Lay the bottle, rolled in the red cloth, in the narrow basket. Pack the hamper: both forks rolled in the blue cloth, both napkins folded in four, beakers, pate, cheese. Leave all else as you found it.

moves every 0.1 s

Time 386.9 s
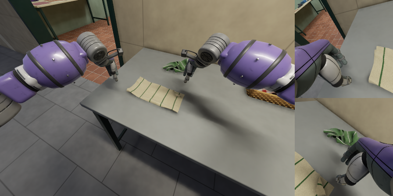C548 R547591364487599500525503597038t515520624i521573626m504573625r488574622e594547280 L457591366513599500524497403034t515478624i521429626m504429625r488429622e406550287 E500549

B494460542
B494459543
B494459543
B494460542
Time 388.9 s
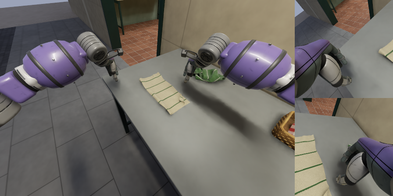C548 R547591364487599500525503597038t515520624i521573626m504573625r488574622e595547281 L457591366513599500524497403034t515478624i521429626m504429625r488429622e406550286 E500549

B498490511
B499492508
B499495505
hold
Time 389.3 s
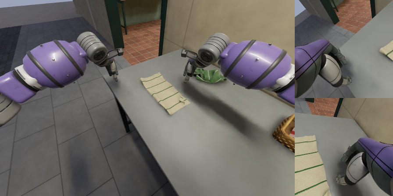C548 R547591364487599500525503597038t515520624i521573626m504573625r488574622e595547281 L457591366513599500524497403034t515478624i521429626m504429625r488429622e407550285 E500549

hold
R498502494500492499500m500501500 L508501492500500501500i500499500m500499500r500499500
R496506488501484498500t500494500i500506500m500506500r500506500 L517501484t500506500i500494500m500494500r500493500
R496507485501481498500t500491500i500509500m500509500r500509500 L522501480501500502500t500511500i500489500m500489500r500489500
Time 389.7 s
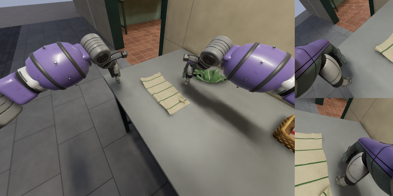C548 R546592361489599500514502599041t515519625i521575626m504575626r488575622e597547279 L461591363512599500524497403037t515479624i521427626m504427625r487426622e407551285 E500549

R496506485501481499500 L521502480501499503500
R496506487500482499500 L521503480
R496507487500482498500 L520502481500500502500
R496507486501481498500 L521501481500500502500
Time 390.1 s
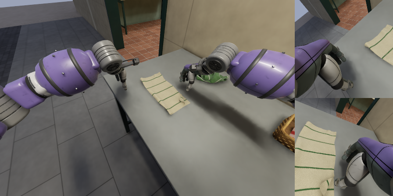C548 R544595354492600498483501598056t515512624i521582626m504582625r487583622e601548275 L471592353508600502525500403055t515488624i521418626m504418625r487418622e410553286 E500549

R495506486501481499500 L521501482500499502500
R496506486500482499500 L521502481500499502500e510501506
R496506486500482498500e506497494 L520502481500500502500
R495507486501482498500e505496495 L520501481500500502500
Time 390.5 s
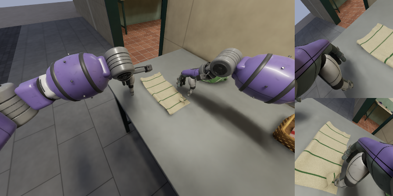C548 R542598349495600497459501591056t515512624i521582626m504582625r488583622e604547272 L478593346506600502526501404055t515488624i521418626m504418625r487418622e414554288 E500549

R495506486501481498500 L521502481500500502500
R496507485500481498500 L521502481500500502500
R496507486500481498500 L521502481500500502500
R496506486500482499500 L521501481500499502500
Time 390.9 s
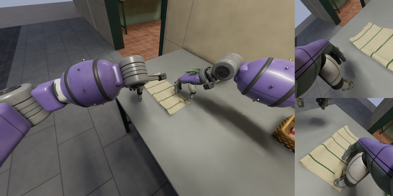C548 R540601342500600497433502574056t515512624i521582626m504582625r488583622e606547270 L488594337502600503527502404055t515488624i521418626m504418625r487418622e420556290 E500549

R496506486500482499500 L520501481500499502500
R496506486501481498500 L520502481500500502500
R496507487501483498500 L519502482500500502500
R498509492500489499500 L512501489
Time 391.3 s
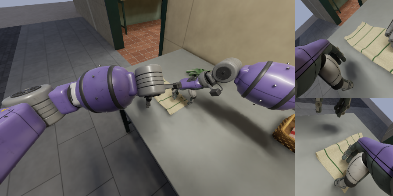C548 R539604336502600499416503555056t515512624i521582626m504582625r488583622e606548269 L497594329500600503527503404055t515488624i521418626m504418625r487418622e429559292 E500549

R500511497 L504501496
R501512501
R501513501 L500500500
R501513501
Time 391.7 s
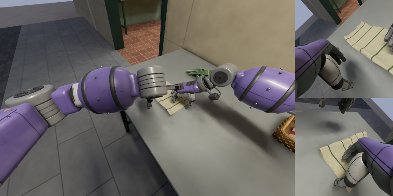C548 R539609336502600498415503553056t515512624i521582626m504582625r488583622e606551269 L497594329500600503527503404055t515488624i521418626m504418625r487418622e430559293 E500549

R502511501
R506507501
R510503500
R512500500
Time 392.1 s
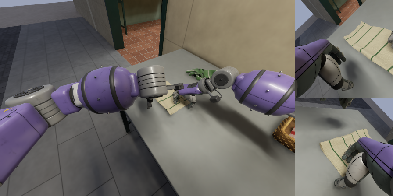C548 R542612337502600498415503553056t515512624i521582626m504582625r488583622e606552268 L497594329500600503527503404055t515488624i521418626m504418625r487418622e430559293 E500549

R512499500
R511499501
R511500501
R511500500
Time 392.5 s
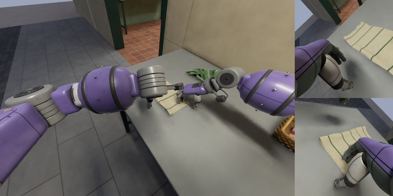C548 R547612337502600498416503553056t515512624i521582626m504582625r488583622e607551266 L497594329500600503527503404055t515488624i521418626m504418625r487418622e430559293 E500549

R512500500
R511500501
R511500501
R512500500e504495497
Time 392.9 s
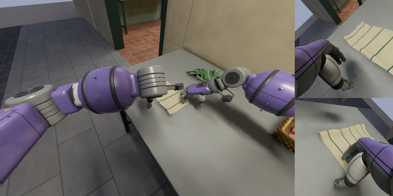C548 R552612337502600498416503553056t515512624i521582626m504582625r488583622e609551265 L497594329500600503527503404055t515488624i521418626m504418625r487418622e430559293 E500549

R512500500
R511500501
R511500500
R512500500
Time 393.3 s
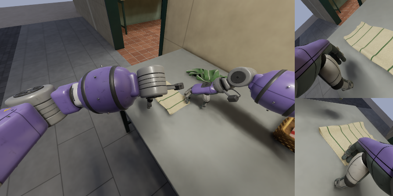C548 R557611337503600498416503553056t515512624i521582626m504582625r488583622e610549263 L497594329500600503527503404055t515488624i521418626m504418625r487418622e430559293 E500549

R511499501
R507495501
R503490502
R501487502
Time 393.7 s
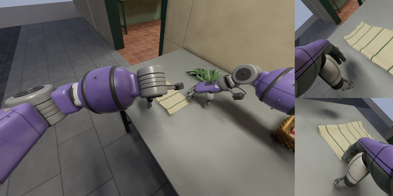C548 R560609338502600498416503553056t515512624i521582626m504582625r488583622e611548262 L497594329500600503527503404055t515488624i521418626m504418625r487418622e430559293 E500549

R501488502
R501493501
hold
hold
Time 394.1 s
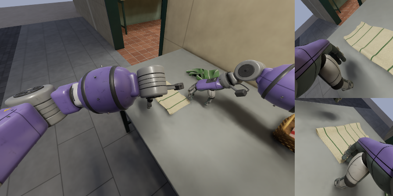C548 R560606338502600498416503553056t515512624i521582626m504582625r488583622e611547262 L497594329500600503527503404055t515488624i521418626m504418625r487418622e430559293 E500549

R495500503500501501500 L508504501
R491500505500502502500 L517509502501500499500e513502502
R490501506499502503500 L520511502501501498500e515503502
R490502506499502503500 L520510502501501498500e514504501
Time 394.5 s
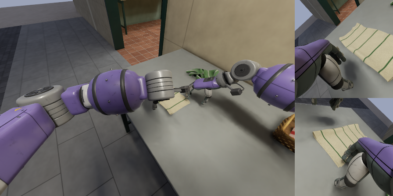C548 R557606340499600497417501556056t515512624i521582626m504582625r488583622e610548264 L503598329501600504526503404055t515488624i521418626m504418625r487418622e434560293 E500549

R490501505499503503500 L520510501501501498500e515506501
R490500505500503503500 L520509502502501497500e515505500
R490501506500502503500 L520510502
R490501506499502503500 L520510502501500498500
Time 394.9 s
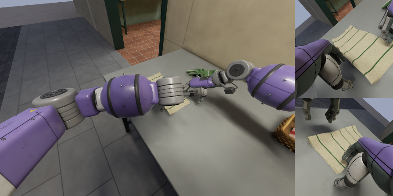C548 R552607343495600497419498559056t515512624i521582626m504582625r488583622e608549266 L513602330504600506526504403055t515488624i521418626m504418625r487418622e441562294 E500549

R490502505499502503500 L519510502501500498500
R490501505499502503500 L519509502501501497500
R490500506499502503500 L520510502502501497500
R490501506500502502500 L519510502
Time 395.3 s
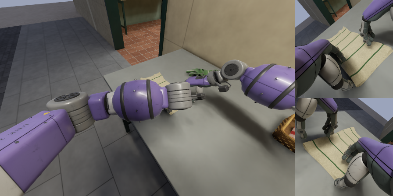C548 R548607345490599495421495561056t515512624i521582626m504582625r488583622e606551269 L521606331508599507525505403055t515488624i521418626m504418625r487418622e448565293 E500549

R492503504500502501500 L513509501
R495506501 L506507501
R496507500 L502507502
R496507500 L502506502
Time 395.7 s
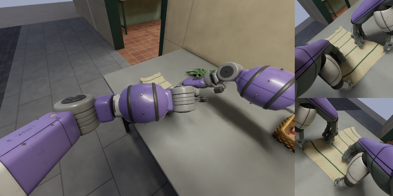C548 R545609346490599495422495562056t515512624i521582626m504582625r488583622e604552270 L524609332508599508525505403055t515488624i521418626m504418625r487418622e451566292 E500549

R497504500 L502504501
hold
hold
hold
R501502500 L500502500e498498502
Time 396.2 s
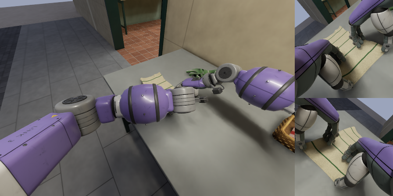C548 R545610346490599495422495562056t515512624i521582626m504582625r488583622e604553270 L524610332508599508525505403055t515488624i521418626m504418625r487418622e452567292 E500549

R501504501 L500504501
R500505501 L500505501
R500505501 L500505501
R500505501e499499501 L500505500
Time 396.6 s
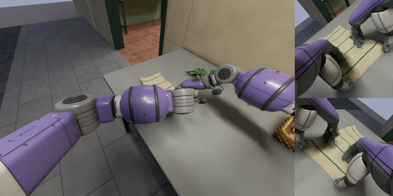C548 R545612346490599496422495562056t515511624i521582626m504582625r488583622e604554270 L524612332508599508525505403056t514489624i521418626m504418625r487418622e452567292 E500549

R500504500e499498501 L500504500
R500505500 L500504500
R500506500 L500505500
Lt501500500
Rt500502500i500498500m500498500r500498500 Lt501499500i500502500m500502500r500501500
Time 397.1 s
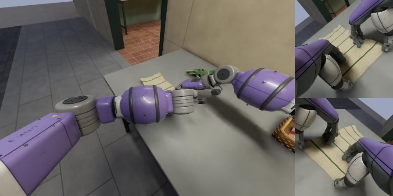C548 R545612347490599496422495562056t515511624i521582626m504582625r488583622e603553271 L524613333508599507525505403055t514488624i521418626m504418625r487418622e452567292 E500549

R499506500t500507500i500497500r500494500 L500505501
Rt500514499i500494499m500496499 L500505502t501495500m500501500r500505500
R498505501t501520498i500491499m500495499r500496500 L500505503t501488499i500505499m500502499r500505500
R497505502t501521497i500492499m500495499r500497500 L499505503501500500500t502481498i500508499m500504499
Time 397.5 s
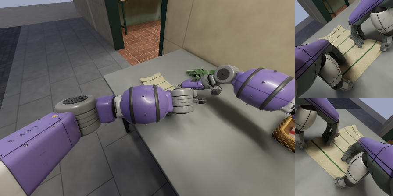C548 R545612347491599495422496562044t515518624i521576625m504578625r488577622e603553272 L524613333508599507525505403050t514486624i521421625m504420625r487422622e452567292 E500549

R497505502t501516497i500493499m500494499r500495500 L499505503t502481498i500509499m500505500r500503500
R498504501t500507499m500495500r500495500 L498504503t501486498i500508499m500506500r500505500
R499503501t500499501i500499500m500498501r500497500 L499503503i500506500m500506500r500506500
R499503500t499491502i500503501r500501500 L499503502t500498500r500506500
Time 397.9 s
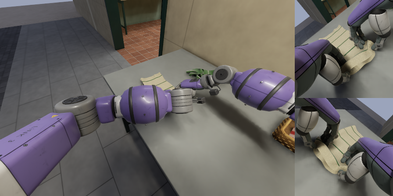C548 R544613347490599496422494562023t516533622i521569624m504572624r488572622e602554272 L524613334509599508525506403023t516466622i521431624m504426624r488427622e451567292 E500549

R499503500t499488502i500504501m500502501 Lt499503501i499500500r500502500
R499503501i500502501m500500502r500501500 L499503501t499508502i500497500m500501501
R499504501t499490502r500499500 L499503502t499511502i500496501m500500501r500498500
R499504501t499494502i500498500r500497500 L499503502t499509502i500498501m500500501r500500499
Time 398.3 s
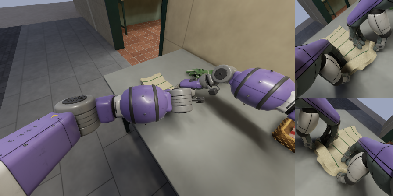C548 R543613348490599496422494562031t515526623i521573625m504570625r488573622e602554272 L524613335508599508525506403025t516470622i521430625m504429624r488429622e451567292 E500549

Rt500499501r500494500 L500503502m500500501
R499505500t500507499i500494499m500499500 Lt499508502i500501500r500501500
Rt501514497i500491498m500497499r500496500 Lt499508502
Rt501513497i500493498 L500504500t499509502
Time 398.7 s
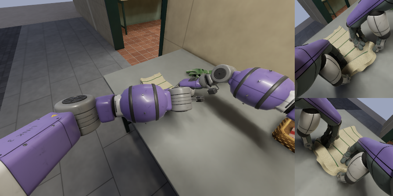C548 R542613348490599496422495562022t516531623i521566624m504569624r488567622e601554273 L524613336509599508525506403027t515472623i521429625m504430625r488429622e451567292 E500549

Rt500505499i500498500r500497500 Lt499509502
Rt499497501i500501501m500499501 Lt499510502
R501503499t499495502i500502501r500498500
Rt499495502r500498500 Lt499511502
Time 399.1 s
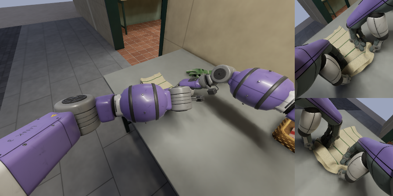C548 R542613348489599496422494562017t516534622i521565624m504568624r488565622e601554273 L524613336509599508525506403028t515473624i521430625m504430625r488429622e451567292 E500549

Lt499512501
Rt500497501i500501501r500498500
Rt500496501 Lt500512501
hold
Rm500499501
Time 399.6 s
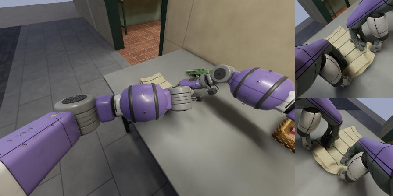C548 R542613348489599496422494562019t516533623i521566625m504568624r488562622e601554273 L524612336509599508525505403033t515478624i521430625m504430625r488429622e451566292 E500549

hold
L500505499t500508501
Rr500499500 Lt500507501
Lt500506501
hold
Lt500504500
Lt500503500m500501500r500501500
Rt499497501r500501500 Lt500497500i500501500r500504500
R500504500t499496501r500503500 L499505500t500491498i500504499m500502499r500505500
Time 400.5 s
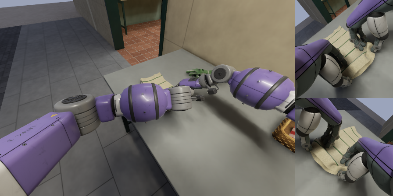C548 R542613348489599496422494562020t516532623i521566625m504567625r488561622e601554273 L524612336509599508525505403034t515479625i521430625m504430625r488431622e451566292 E500549

R499504501t499495501r500505500 L499505501t501486497i500507499m500503499r500504500
Rt499497501i500499500m500501501r500503500 L499504503t501482496i500508498m500504499
R499503501t500499501r500499500 L499503503t501488498r500502500
Rt500506499i500495499m500499500r500496500 L499502502t501491498i500505499m500504500r500503500
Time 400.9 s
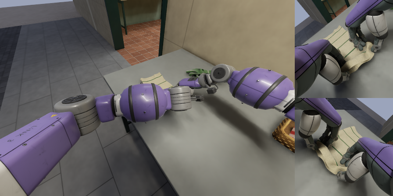C548 R542612349490599496422495562021t516530624i521565625m504566625r488565622e601554273 L524613336509599508525505403012t516463621i521438623m504434624r488435622e451567292 E500549

R499503501t501513496i500492498m500497499r500496500 L499501502t500494499i500504500m500504500r500503500
Rt501517495i499491497m500496499r500497500 L499501502t500495499i500504500r500503500
R499502501 L499500502499500500500t500495499i500505499m500504500r500503500
R498500501499500499500i500496499m500497500r500499500 L499499502498500500500t500495499i500505499m500504500r500503500
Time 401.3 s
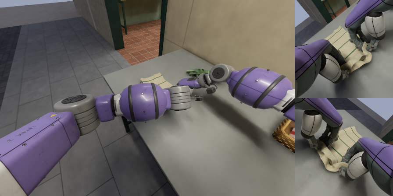C548 R541613349490599496422495562003t516543621i520558623m504563624r488561622e600554274 L523613337508599508525505403005t516459621i521441624m504438624r488439622e451566292 E500549

R498500501498500498500r500498500 L499499503498500499500t500497499i500504499r500503500
R499500501t500505498i500495499m500498500 L500499502498500499500t499501501i500501500m500502500r500503500
R499499501t500506498i500494499m500498500r500498500 L500499501t499503501
R499499501500499499500 L500499501499501500500t499502501r500502500
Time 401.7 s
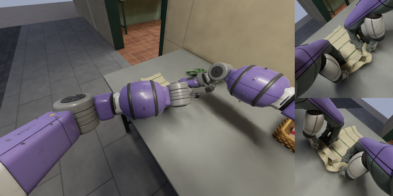C548 R541612349491599494422497562002t516543621i521558624m504561624r488559622e599554275 L523612337509599505525502403004t516460622i521442624m504440624r488443622e451566292 E500549

Rt501507498m500498500r500498500
Ri499493498m500497500 Lt500499500
Li500501500
Rt501508497i499492497m500497499r500498500 Lm500501500
R500500500t501509497 Lr500501500
Li500501500
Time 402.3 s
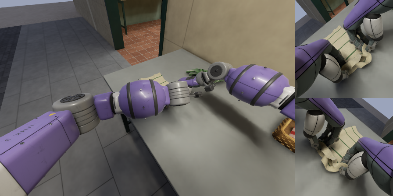C548 R540612349492600494421498561000t516543622i520558625m504559624r488556622e599554275 L523612338509599504524502403004t516461623i521442624m504441624r488444622e451566292 E500549

R500498500 L500498500
R500494500i500491497 L500495500t500498500
R500492500 L500492500i500501500m500501500
R500492500m500497499 L500491500
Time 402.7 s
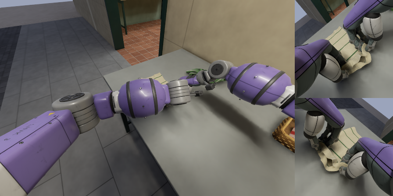C548 R540610349492600494421498561000t516543622i521558625m504559624r488555622e599553275 L523610338509599504524502403004t516461623i521443624m504441625r488445622e451565293 E500549

R500492500 L500491500i500502500m500502500r500501500
R500491500r500499500 L500492500
R500494500 L500495500t500498500i500502500r500502500
Rt501509497 L500497500t500497499i500502499
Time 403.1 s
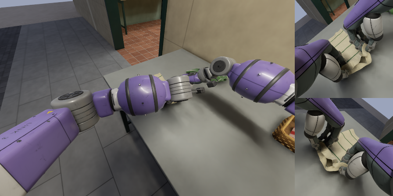C548 R540607349492600494421498561000t516543622i521558625m504559624r488555622e600552275 L523607338509599504524502403002t516461623i521443625m504443625r488446622e451564293 E500549

Li500503499m500501499
Lm500502500r500501500
hold
R500499500
R499494502499501500500 L498495501500499500500
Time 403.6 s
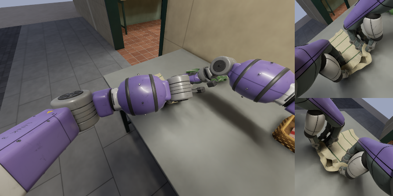C548 R541606349492600494421498562000t516543622i521558625m504559625r488554622e600552275 L523606338509599504524502403001t516461623i521444624m504444625r488447622e451564293 E500549

R498487505 L495487503
R496482506499502500500 L493482505499498499500e494490505
R496482506 L493482505e494489505
R496481507499502500500 L494481505499498499500e495490504
